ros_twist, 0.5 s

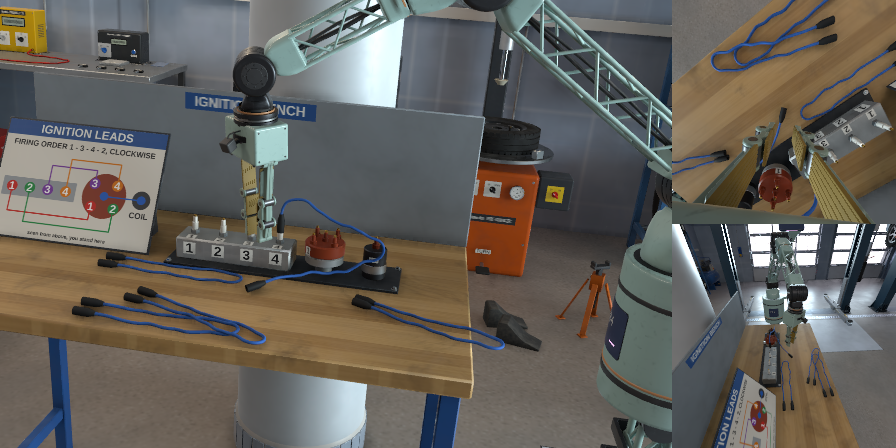R 953 147 152, -3 -9 -100, 73 -68 4, 34. Base. Camera 604 1558 692, 12 -93 -34, -99 -15 7

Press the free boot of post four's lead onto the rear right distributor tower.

twist: {linear: {x: -0.009, y: 0.000, z: -0.093}, angular: {x: 0.39, y: -0.35, z: -0.19}}
gripper: {position: 0.034}
cmd_vel: {linear: {x: 0.000, y: 0.000}, angular: {z: 0.000}}
